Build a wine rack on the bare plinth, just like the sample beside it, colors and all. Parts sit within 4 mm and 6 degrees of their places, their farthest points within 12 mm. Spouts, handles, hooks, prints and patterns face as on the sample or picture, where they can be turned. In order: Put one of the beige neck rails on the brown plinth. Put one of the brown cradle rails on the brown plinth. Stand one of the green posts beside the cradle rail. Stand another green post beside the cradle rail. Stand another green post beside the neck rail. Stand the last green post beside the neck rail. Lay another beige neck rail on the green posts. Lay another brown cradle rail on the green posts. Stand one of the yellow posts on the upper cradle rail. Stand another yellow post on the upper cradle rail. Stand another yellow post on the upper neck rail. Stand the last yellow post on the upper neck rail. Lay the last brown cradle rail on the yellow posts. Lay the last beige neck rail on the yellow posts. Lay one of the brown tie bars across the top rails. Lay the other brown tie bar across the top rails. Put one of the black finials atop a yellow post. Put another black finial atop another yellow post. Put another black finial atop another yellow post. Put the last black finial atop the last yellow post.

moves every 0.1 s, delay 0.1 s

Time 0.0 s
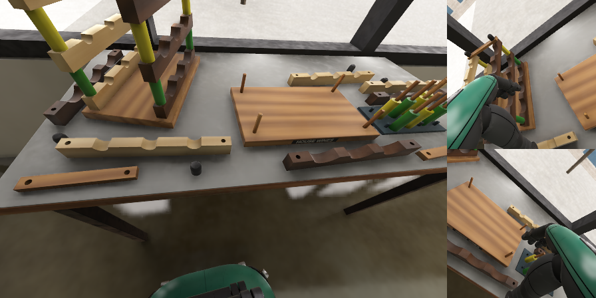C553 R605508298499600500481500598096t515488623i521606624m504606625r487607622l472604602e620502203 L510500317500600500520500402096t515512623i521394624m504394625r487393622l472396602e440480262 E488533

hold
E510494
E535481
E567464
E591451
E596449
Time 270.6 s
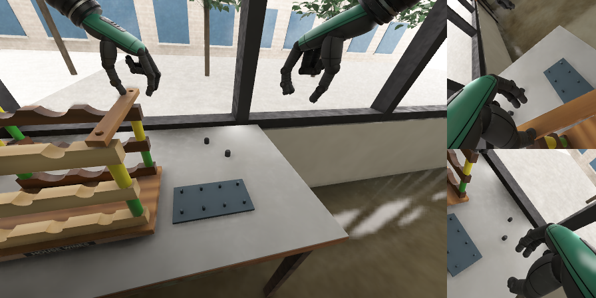C536 R544523334501600500440500580041t514519625i524575625m506574625r490540566l479539560e617515269 L453531348497600500402497480042t515482624i523425625m506425625r490459566l478462559e417514272 E488522

Lt499502501
Lt500500501i500501500m500501500
Lt500496500i500502500m500502499l501499500
L500500500t501491499i500504500m500505499r500500498l501499498
L501491500501500501500t500499500i501500500m500499500r500501500l500499500
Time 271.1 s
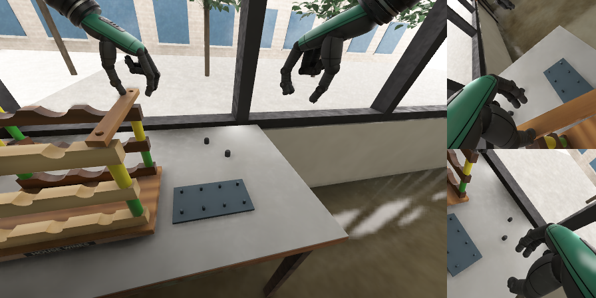C536 R544523334501600500440500580041t514519625i524575625m506574625r490540566l479539560e617515269 L453531348497600500402497480040t515481624i523426625m506427625r490459566l479461559e417514272 E488522

L503482500i500499500m500498500l500500501
L506486499i500498500
L508499499500500499500
L505511501499500498500
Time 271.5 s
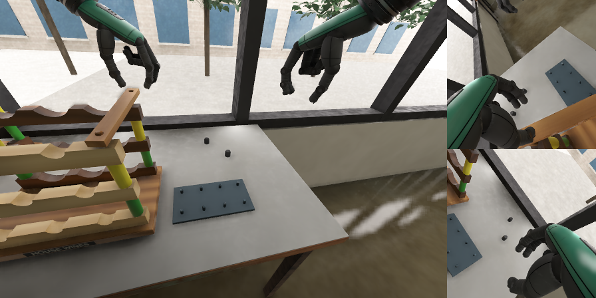C536 R544523334501600500440500580041t514519625i524575625m506574625r490540566l479539560e617515269 L454526348496600501402497480039t515480624i524426625m506426625r490460566l479461560e419512272 E488522

L500514502m500500501
L497513502
L497511501
L497509500
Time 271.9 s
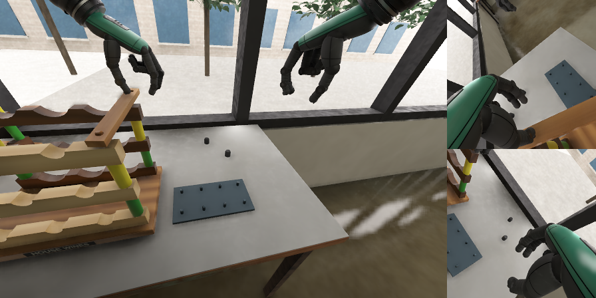C536 R544523334501600500440500580041t514519625i524575625m506574625r490540566l479539560e617515268 L455530349498600500402498480040t515480624i524426625m506425626r490460566l479461560e418515272 E488522

L497512501
L497512503499500499500t502501500
Lt502502501
Lt502503501
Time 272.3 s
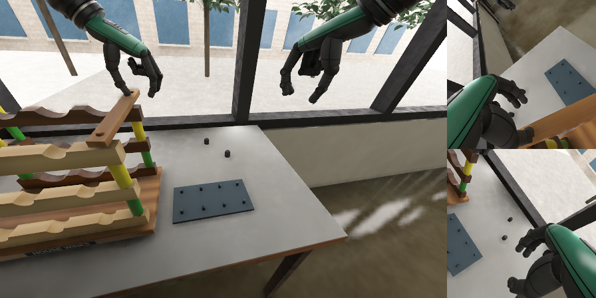C536 R544523334500600501440500580041t514519625i524575625m506574625r490540566l479539560e617515269 L454531349498600501402498480038t514479624i524426625m506425626r490460566l479461560e417515273 E488522

L498512503
Lt502504502
L496515504t503504502
L495518504e492506497
L495522504t503505501
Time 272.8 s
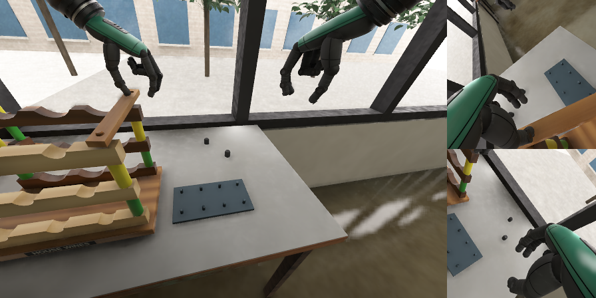C536 R544523334500600501440500580041t514519625i524575625m506574625r490540566l479539560e617515269 L454531349498600501402498480038t514478624i524426625m506425626r490460566l479461560e417515273 E488522

L495525505t503506502
L495525506t503507502
Lt503508502
Lt504509502
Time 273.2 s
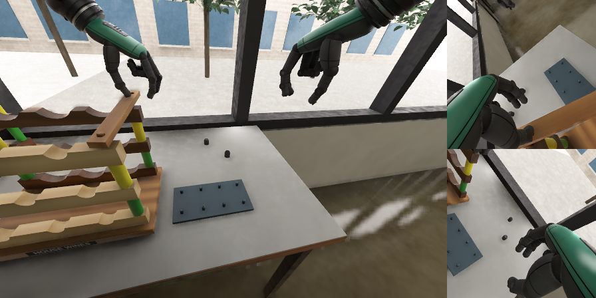C536 R544524334500600501440500580041t514519625i524575625m506574625r490540566l479539560e617515270 L454532350497600501402497480036t514477623i524426625m506425626r490460566l479461560e416515274 E488522

Lt504510502
L495525506
L493525506t504511503
L492524507
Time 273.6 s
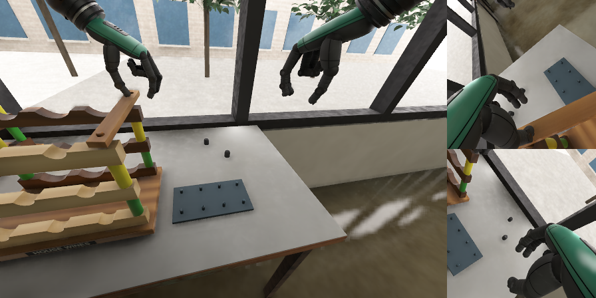C536 R544524334500600501440500580041t514519625i524575625m506574625r490540566l479539560e616515270 L454531349497600501402497480037t514478623i524426625m506425626r490460566l479461560e416515273 E488522

L492524507t504512503
Lt504514502
L493525506t504515502
hold
L494522505t503516502
L497508503500500499500t503517502
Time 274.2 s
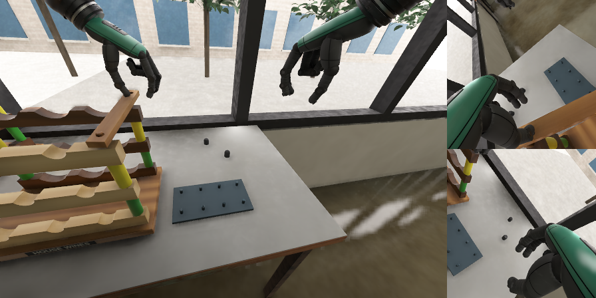C536 R544524334500600501440500580041t514519625i524575625m506574625r490540566l479539560e616515270 L453531350497600501402497480036t515477624i524426625m506425626r490460566l479461560e416515274 E488522

L500492500501500501500t503518502
L500485499501500501500t503516501
L502482497t499499499
L505492497500500498500t497490499
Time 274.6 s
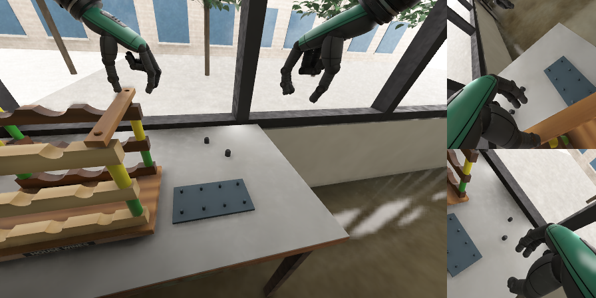C536 R544523334501600500440500580041t514519625i524575625m506574625r490540566l479539560e617514268 L454527348494600502402495480053t518493626i524426625m506425626r490460566l479461560e419511271 E488522

L506502499499500497500t497489499
L503512502498500497500
L499515503t500496499
L497514502
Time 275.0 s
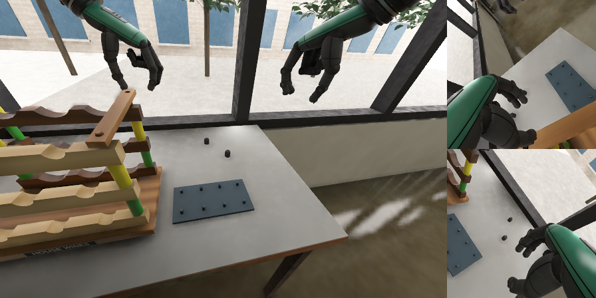C536 R544523334500600501440500580041t514519625i524575625m506574625r490540566l479539560e617515269 L456528348497600501402497480042t515482625i524426625m506425626r490460566l479461560e418513272 E488522

L497512501500500499500
L497510501
L497512502
L497512503
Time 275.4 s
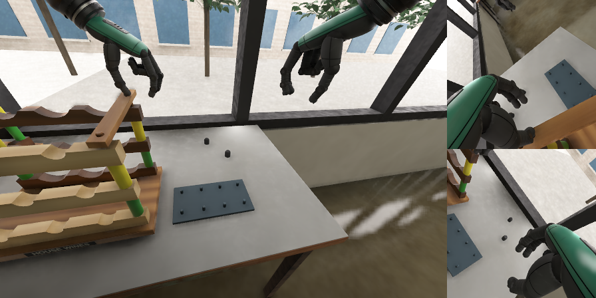C536 R544523334500600501440500580041t514519625i524575625m506574625r490540566l479539560e617515269 L455531349498600501402498480039t514479624i524426625m506425626r490460566l479461560e416516273 E488522

Lt501502501
hold
Lt501503502
L498512503
L498515504t502504502
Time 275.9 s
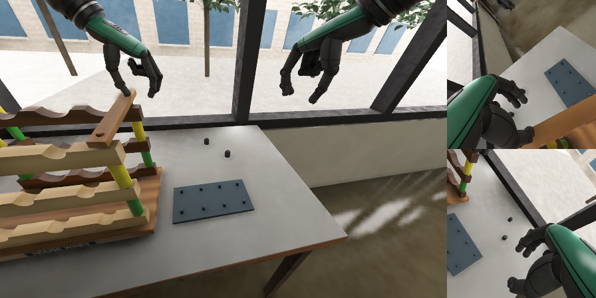C536 R544524334500600501440500580041t514519625i524575625m506574625r490540566l479539560e617515269 L454531349498600501402498480038t514478624i524426625m506425626r490460566l479461560e417515273 E488522

L497519505499500498500
L497523505t502505501
L497526506e492510500
Lt503505501
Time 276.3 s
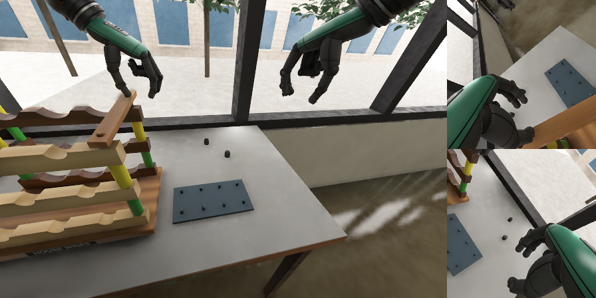C536 R544524334500600501440500580041t514519625i524575625m506574625r490540566l479539560e617515270 L454532349498600501402498480039t514479624i524426625m506425626r490460566l479461560e416516274 E488522

L496526507t503505502
Lt504505502
hold
L496523506t504505502
L498508503499500499500
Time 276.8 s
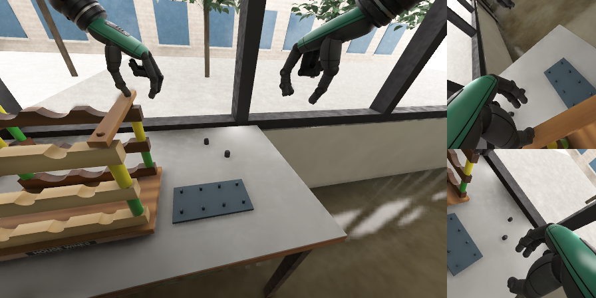C536 R544523334500600501440500580041t514519625i524575625m506574625r490540566l479539560e617515270 L454532350496600501402497480039t514480624i524426625m506425626r490460566l479461560e417515274 E488522

L500492500501500501500t505505502
L501485499
L500482497t501501500
L498490497500500497500t498497499
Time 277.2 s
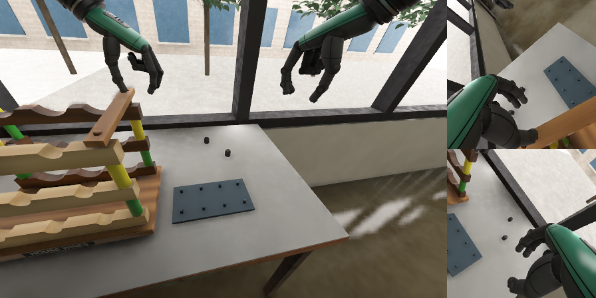C536 R544523334501600500440500580041t514519625i524575625m506574625r490540566l479539560e617515268 L455528348494600501402494480044t518484626i524426625m506425626r490460566l479461560e418512271 E488522

L497500499499500497500t497497499
L496510502498500497500
L497515503t499499500
L498515502
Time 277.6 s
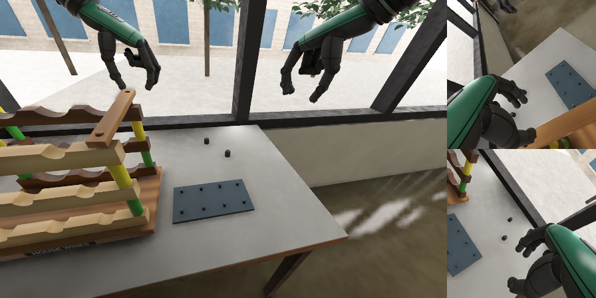C536 R544523334500600501440500580041t514519625i524575625m506574625r490540566l479539560e617515269 L454527348498600501402498480041t516481625i524426625m506425626r490460566l479461560e418513272 E488522

L499512501
L499510501
L499513502
L499513503499500499500t501500500
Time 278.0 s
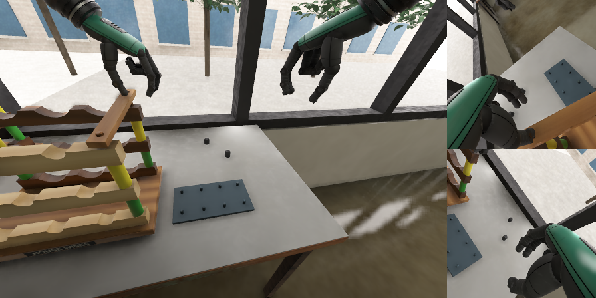C536 R544523334500600501440500580041t514519625i524575625m506574625r490540566l479539560e617515269 L454531349498600501402498480040t514481625i524426625m506425626r490460566l479461560e416515273 E488522

Lt502500500
L498513504
Lt503499500
hold
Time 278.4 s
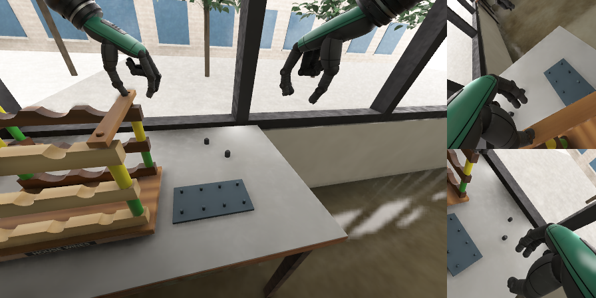C536 R544524334500600501440500580041t514519625i524575625m506574625r490540566l479539560e617515269 L453531349498600501402498480040t514481624i524426625m506425626r490460566l479461560e416516273 E488522

hold
L499515504t503499501
L499518505
L498521506e494509499
L498524506t504499502e493510500
Le492510499
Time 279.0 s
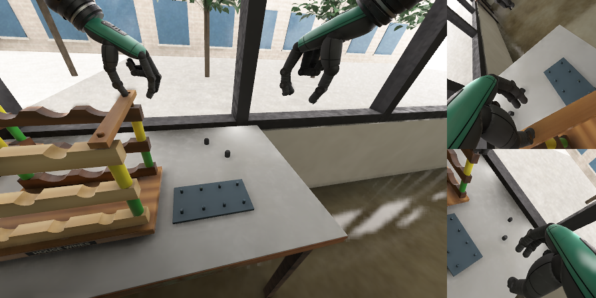C536 R544523334500600501440500580041t514519625i524575625m506574625r490540566l479539560e617515270 L453532349497600501402497480040t514481623i524426625m506425626r490460566l479461560e416516273 E488522

hold
L498524507498500497500
hold
Lt505498501
